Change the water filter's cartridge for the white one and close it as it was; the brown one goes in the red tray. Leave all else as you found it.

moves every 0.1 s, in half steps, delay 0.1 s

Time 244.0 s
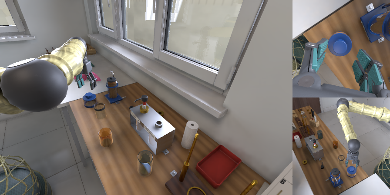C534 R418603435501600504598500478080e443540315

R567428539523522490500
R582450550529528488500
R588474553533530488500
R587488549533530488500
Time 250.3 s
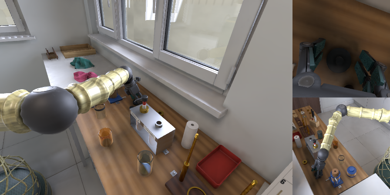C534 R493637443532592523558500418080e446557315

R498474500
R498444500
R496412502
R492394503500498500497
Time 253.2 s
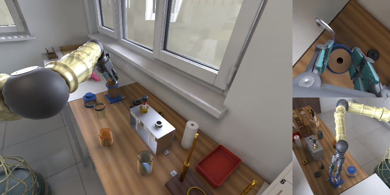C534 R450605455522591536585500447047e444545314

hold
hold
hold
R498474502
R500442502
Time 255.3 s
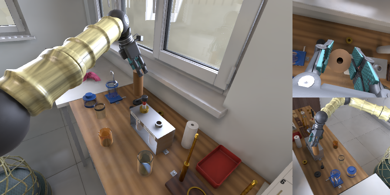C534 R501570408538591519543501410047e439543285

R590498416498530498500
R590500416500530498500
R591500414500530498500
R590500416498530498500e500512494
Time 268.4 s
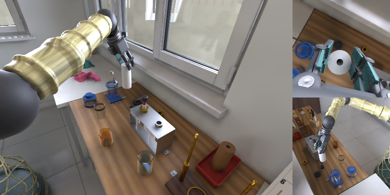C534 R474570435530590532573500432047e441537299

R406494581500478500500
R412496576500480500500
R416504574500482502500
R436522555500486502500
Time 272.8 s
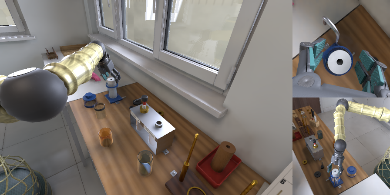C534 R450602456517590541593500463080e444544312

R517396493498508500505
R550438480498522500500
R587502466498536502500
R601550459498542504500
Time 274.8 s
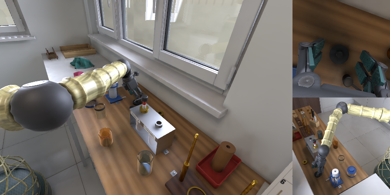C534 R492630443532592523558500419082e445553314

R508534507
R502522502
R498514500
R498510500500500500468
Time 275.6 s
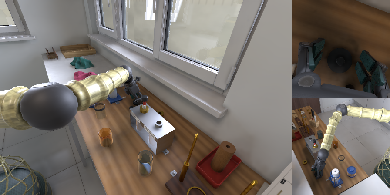C534 R493637443532592523558500419081e446555317

hold
hold
hold
hold
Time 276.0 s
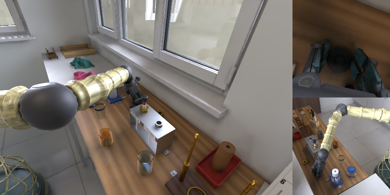C534 R493637443532592523558500419058e446555317

R500474500
R498442502
R488410503500496500500
R477390506500492500500e495468486
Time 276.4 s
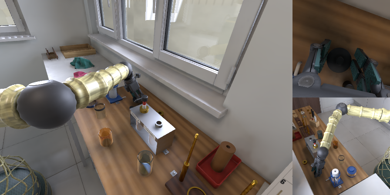C534 R492627444532592524559500419058e445551315

R463386511500486500500e495468488
R447392514500482500500e493464487
R432400519498476500500e492464493
R420410524498470500500e494472498
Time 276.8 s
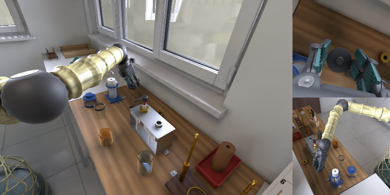C534 R482603446529592528569500428058e444544312

R412416528500466500500
R408426527500466502500
R400438529498464502500
R397462530498462502500
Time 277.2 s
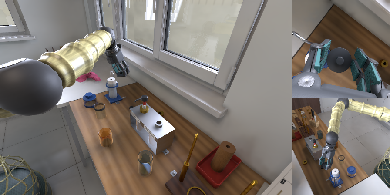C534 R462587452521592534585500448058e443538313

R420516524500470500500
R449566514500480502500
R477572506500490502500
R492550503e506524500
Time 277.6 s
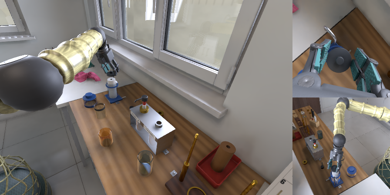C534 R450595456515592536593500462058e443540314

R494528500
R498518500
R500514500
R500512500
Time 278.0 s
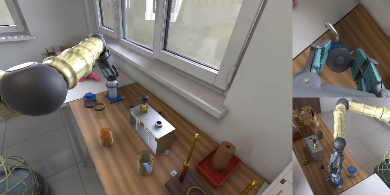C534 R450601456515592536593500462058e444543315

R498506500
hold
hold
R500500500
R500500500500500500522
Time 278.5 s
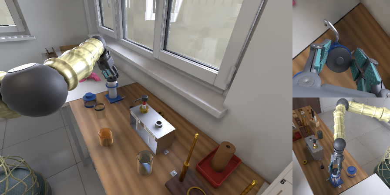C534 R450602456515592536593500462058e444543315

hold
R498500500
hold
hold
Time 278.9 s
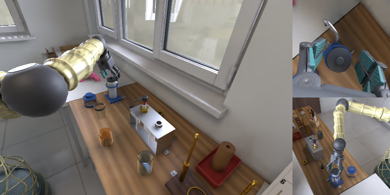C534 R450602456515592536593500462080e444543314

hold
R500474502
R498446500500498500500
R488416495498490498500
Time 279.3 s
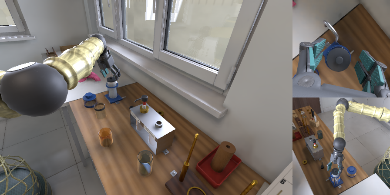C534 R450596456514592536593500463080e443541314

R477406486492480497490
R460430477486462497500
R446472468480444497500e498494498
R441510461476436494500e500504498
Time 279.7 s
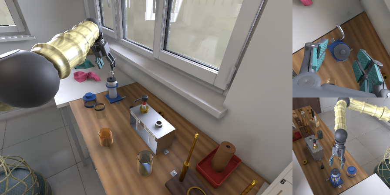C534 R442582451508595531599495490070e442536313

R439532461476436494500e502508502
R437540461476436494500e504512504
R437542461476436496500e503510508
R439544459476436496500
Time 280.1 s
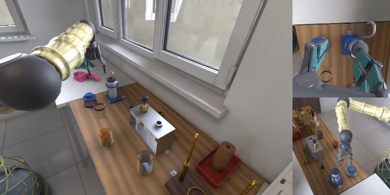C534 R429589443500599517592493538070e443538313

R439546459476436496500
R444560466478444496500
R454576473482454497500
R473574484490472497500
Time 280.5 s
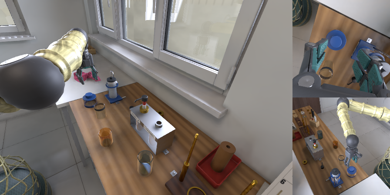C534 R417602435500600502568499573070e443540316

R491556491496490500500
R498528498498498500500
R498508500
hold
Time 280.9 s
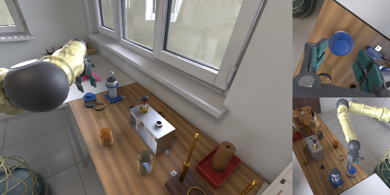C534 R416610434500600500565500576070e444542317

hold
R498520500500500500491
R498540500
R498548500e506526500
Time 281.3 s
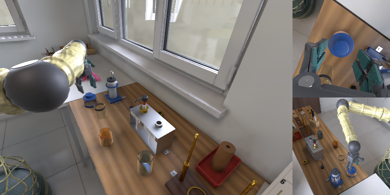C534 R416614434500600499565500576061e444543318

R498546500
R498534500
R498522500
R498514502
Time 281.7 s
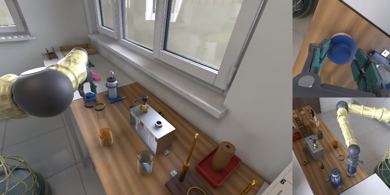C534 R416622434500600499565500576061e445547318

R498510502500500500460
R498504500500500500460
R498502500500500500460
R498500500500500500460
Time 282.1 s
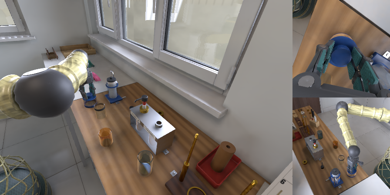C534 R416624434500600499565500576041e445548319

R500500500500500500490
R500500500500500500490
R500500500500500500490
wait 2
R498476500500496500500
R498446500500490500500
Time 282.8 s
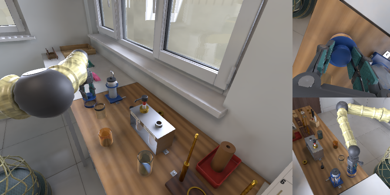C534 R416623434500600499565500576041e445547318

R498414502500468500500
R500396502500446500500
R510388507498434500500e494472496
R521388514498432500500
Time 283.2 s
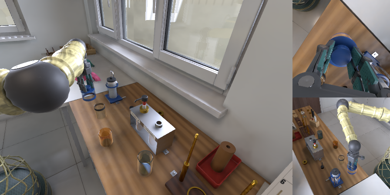C534 R416604434500600500539500592041e443540317

R536400525498432500500
R553408536498432500500
R571424545498430500500
R582442552500430498500
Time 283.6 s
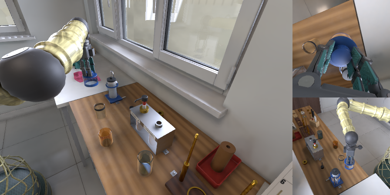C534 R425582440499600499488501599041e442535323

R588460555500434498500
R586478553500436498500e496504550
R569514545500440498500e501520542
R546552531500448498500e506534527
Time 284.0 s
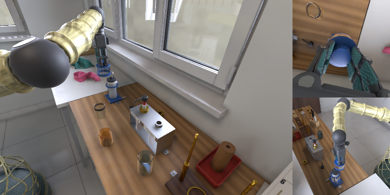C534 R444575451499600500442500581041e441536333

R525568514500456498500e507532509
R508564505500462498500e506526496
R498546500502476498500e506522494
R496528500
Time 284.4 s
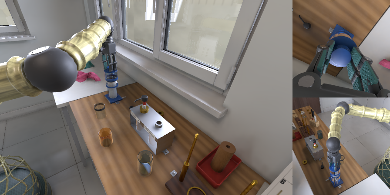C534 R449588454500600500420500559041e442542334

R500518500500498500500
R500512500
R498506500
hold
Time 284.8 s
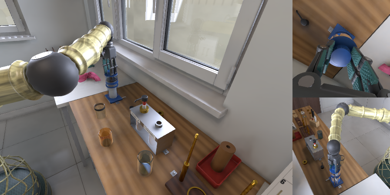C534 R449592454500600500418500558041e443543334

hold
hold
R498498502500512500500
R498498500500526500500
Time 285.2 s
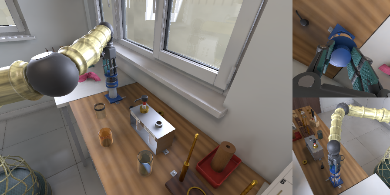C534 R449593453500600500421500561042e443543333

R498496504502542500500
R498496504502560500500
R498496504502582500500
R498498504502598498500
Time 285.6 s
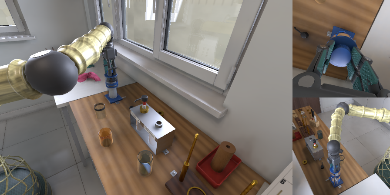C534 R449593454500600499455501589041e442541334

R498498504502604498500e498494500
R498498504502606498500
R498498504502604500500
R498498504504606498500
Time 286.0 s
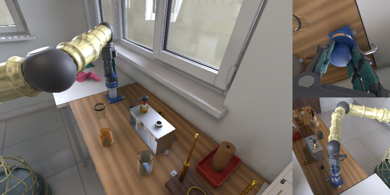C534 R449593454500600499530501595041e442539334

R498498504504606498500
R498498504504606498500
R498498504504606498500e498492496
R498498504504604498500
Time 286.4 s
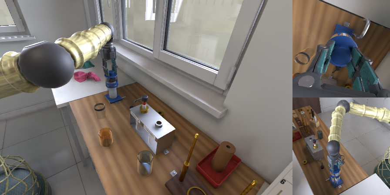C534 R449593454499600499589501545041e441536334

R498498504502604498500
R498498504502606496500
R496498504502606496500
R496498504502606496500e496486496
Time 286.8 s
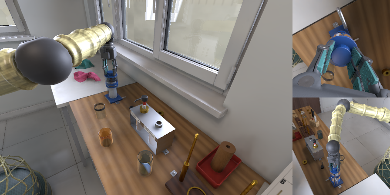C534 R449593454499600499595501469041e440533334

R498498504502604498500
R498498504500606498500
R498498504500606498500
R496498504500606498500e494484500
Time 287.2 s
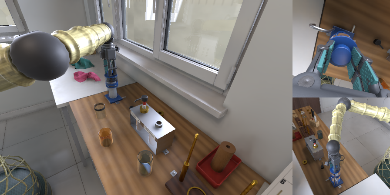C534 R449593454499600500545500411041e439530334

R496498504500606498500
R498498504500604498500
R498498504502604498500
R498498504502606498500
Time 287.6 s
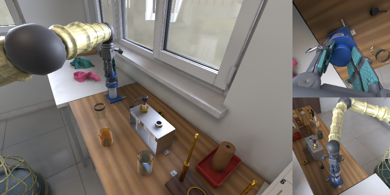C534 R449593454500600500469500405041e438526334

R498498504502604498500e494484502
R498498504502586498500
R498498504502564500525
R498498504502538498500
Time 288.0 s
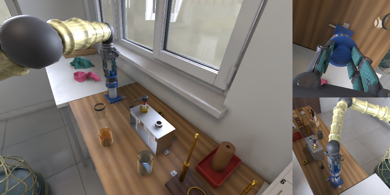C534 R449593454499600500418499443045e436523335

hold
R498500500500486500500
R500500498500458500500
R500500500500430500500
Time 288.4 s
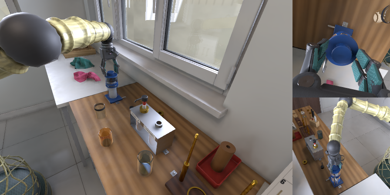C534 R449593454500600500423500436066e436523334

R498498500500410500500
R498498500500402500500e510524497
R498500502500398500500
R498502502498398500500
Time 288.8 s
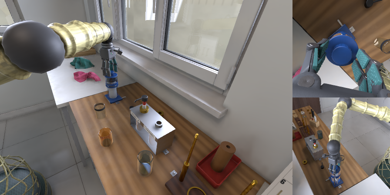C534 R449593454500600501484501401066e438527334

R498500500498398500500
R498498500498398500500
R500498500500398500500e508524499
R500498500500398500500
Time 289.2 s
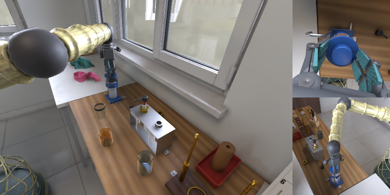C534 R449593454500600500557500418066e440531334

R498502500498400502500
R498498502498400500500
R498498502500398500500
R498500500500398500500
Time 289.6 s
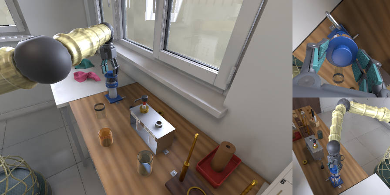C534 R449593454500600500598500481066e440534334

R500500500498400500500
R500498502498400500500e504516500
R498498502498398500500
R498500500498398500500
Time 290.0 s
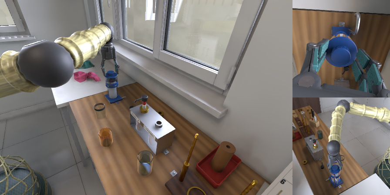C534 R449593454500600500584500554066e441537334

R498500500500400500500
R498500500500400500500e504514498
R500498500498398500500
R500500500498398500500
